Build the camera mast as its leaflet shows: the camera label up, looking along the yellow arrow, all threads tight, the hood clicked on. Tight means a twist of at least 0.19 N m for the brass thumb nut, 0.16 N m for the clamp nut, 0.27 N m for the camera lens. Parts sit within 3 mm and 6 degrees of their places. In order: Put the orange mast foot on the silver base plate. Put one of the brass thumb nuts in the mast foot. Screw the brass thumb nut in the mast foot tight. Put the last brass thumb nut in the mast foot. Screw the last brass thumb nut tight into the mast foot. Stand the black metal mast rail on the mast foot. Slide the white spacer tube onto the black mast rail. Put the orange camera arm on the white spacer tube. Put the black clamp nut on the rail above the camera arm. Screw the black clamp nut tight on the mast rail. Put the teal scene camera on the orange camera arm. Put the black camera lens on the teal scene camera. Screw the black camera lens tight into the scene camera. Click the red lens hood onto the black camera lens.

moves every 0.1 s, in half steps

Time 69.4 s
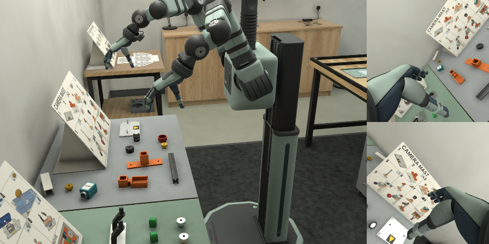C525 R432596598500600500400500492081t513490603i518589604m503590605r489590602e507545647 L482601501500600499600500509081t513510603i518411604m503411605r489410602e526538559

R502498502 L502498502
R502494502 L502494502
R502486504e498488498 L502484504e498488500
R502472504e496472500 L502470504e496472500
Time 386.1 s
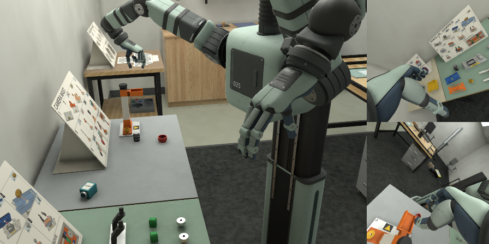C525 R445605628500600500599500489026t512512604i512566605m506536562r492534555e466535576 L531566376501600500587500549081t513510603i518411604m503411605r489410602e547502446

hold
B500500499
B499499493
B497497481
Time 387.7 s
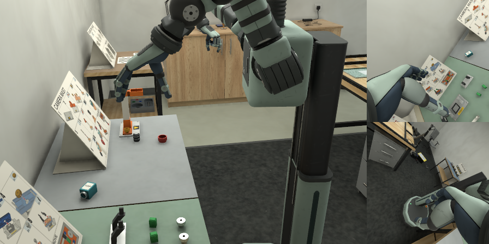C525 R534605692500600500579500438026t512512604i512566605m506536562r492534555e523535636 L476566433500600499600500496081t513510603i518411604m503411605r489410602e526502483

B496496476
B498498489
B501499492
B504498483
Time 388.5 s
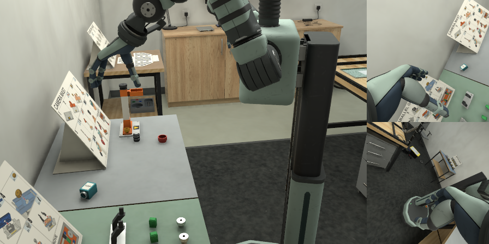C525 R561605701500600500566500425026t512512604i512566605m506536562r492534555e540535648 L455566457500600499598500478081t513510603i518411604m503411605r489410602e516502496

B515492430
B515491426
B515491425
B515491428
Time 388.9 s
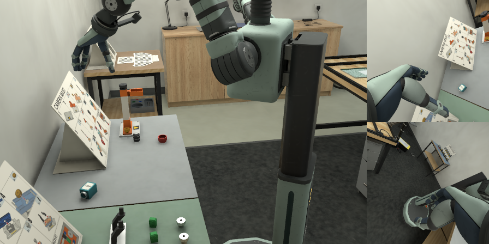C525 R594605705500600500547500412026t512512604i512566605m506536562r492534555e560535658 L436566491500600499590499457081t513510603i518411604m503411605r489410602e504502515

B515492433
B513493439
B511495449
B508496460
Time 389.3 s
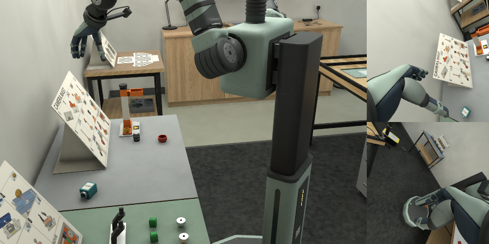C525 R619605704500600500531500405026t512512604i512566605m506536562r492534555e579535663 L427566520500600499581499442081t513510603i518411604m503411605r489410602e497502533

B506497473
B503498487
hold
hold
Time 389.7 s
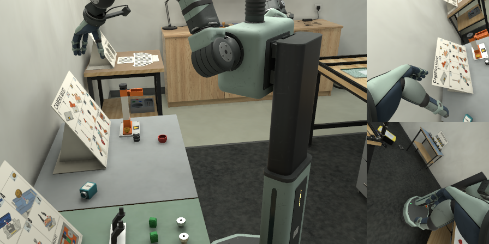C525 R624605703500600500528500404026t512512604i512566605m506536562r492534555e584535663 L426566526500600499579500439081t513510603i518411604m503411605r489410602e496502538

hold
hold
hold
hold
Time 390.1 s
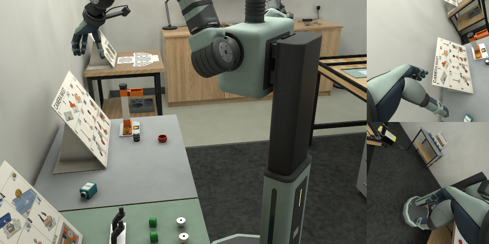C525 R624605703500600500528500404026t512512604i512566605m506536562r492534555e584535663 L426566526500600499579500439081t513510603i518411604m503411605r489410602e496502538

hold
Li501500500r500511501
Lm501500500r500539494
Li502500500m502500500r501552474
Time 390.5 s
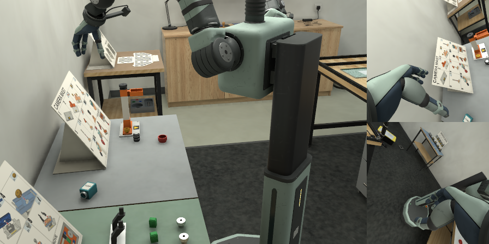C525 R624605703500600500528500404026t512512604i512566605m506536562r492534555e584535663 L426566526500600499579500439081t513510603i519411604m504411605r489434601e496502538

Lr502543458
Lr502521460
hold
hold
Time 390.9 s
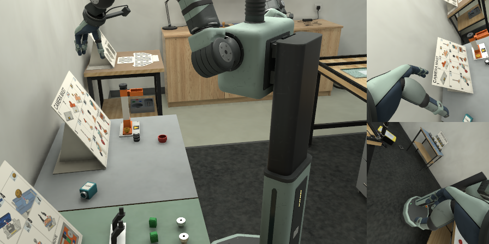C525 R624605703500600500528500404026t512512604i512566605m506536562r492534555e584535663 L426566526500600499579500439081t513511603i520411604m505411605r492466558e496502538

L506478485500510500500t500499500i500503501m500501500r500500496
L515460472500522500500t500496501i500507501m500504500r500500498e515476442
L529486452500540500500t500493501i500510501m500508500e502476417
L539524437500556500500t500491501i500511500m500510500e485486403
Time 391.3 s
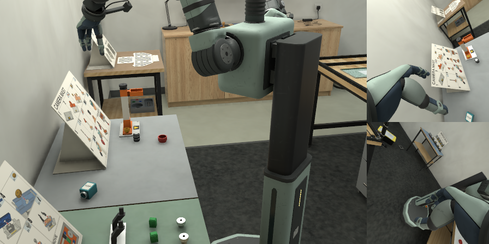C525 R624605703500600500528500404026t512512604i512566605m506536562r492534555e584535663 L430562519500600499564499423075t513506604i520420606m505416605r492466555e497498528

L540554431500562500500t500489501i500510500m500511500e467498405
L537568435502564500500t500489500i500510500m500511500e461508410
L529574442500566500500t500489500i500505500m500510500e452520419
L524576449500564500500t500496500i500504500m500505500e451528427
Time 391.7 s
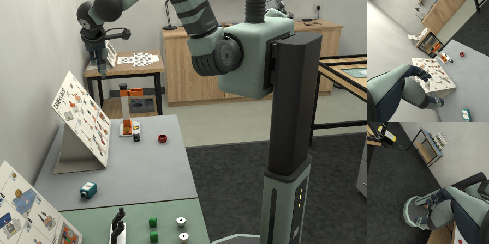C525 R624605703500600500528500404026t512512604i512566605m506536562r492534555e584535663 L438578506500600500520500402051t513493605i520430605m505429605r492466555e490500508

L519574453500564500500t500496500m500504500e443536442
L513574456498564500500t500495500i500503500e440540455
L507574461498564500500t501479497i499510499m500510498r500500498e441544465
L502574468500564500500t500499500i501500500m500501500r500500501e439550477
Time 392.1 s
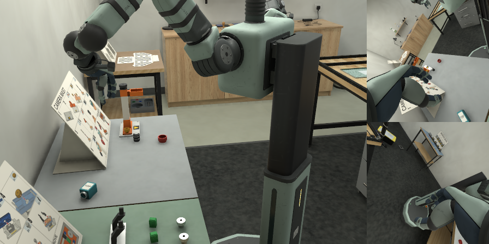C525 R624605703500600500528500404026t512512604i512566605m506536562r492534555e584535663 L440594497500600500472500404034t513482604i519436605m505435604r492466555e477508496

L496574470500564500500i500498500r500500501e440552487
L493574475500564500500r500500501e439556499
L487572479500562500500i500498500e441558511
L484572482500562502500e444558523
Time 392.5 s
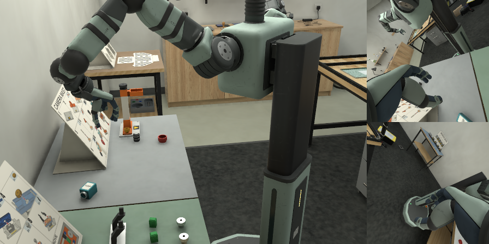C525 R624605703500600500528500404026t512512604i512566605m506536562r492534555e584535663 L438610492500600500430500428045t513490605i520432605m505432605r492466556e464521495

L480574486500564502500e444564535
L475576491500564500500
L467574496498564500500
L460574501500564502500
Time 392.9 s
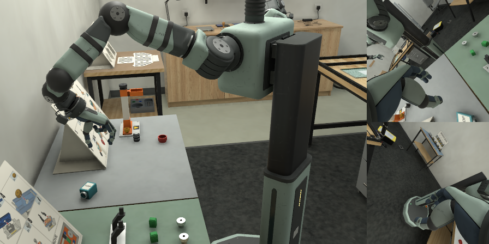C525 R624605703500600500528500404026t512512604i512566605m506536562r492534555e584535663 L431627491501600500405501470045t513490605i520432605m505432605r492466556e452536503

L453574508500562502500
L449576510500562502500
L445582513500564502500
L447586514500560502500
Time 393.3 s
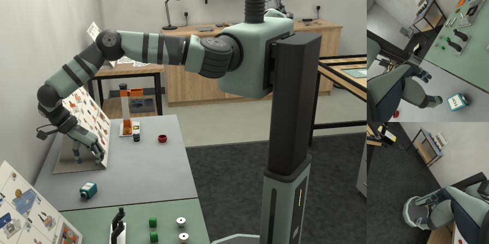C525 R624605703500600500528500404026t512512604i512566605m506536562r492534555e584535663 L419645493500600500402500517046t513490605i520432605m505432605r492466556e445556511

L461576511500544500500
L476562505500526502500
L490540499500512502500
L498522498
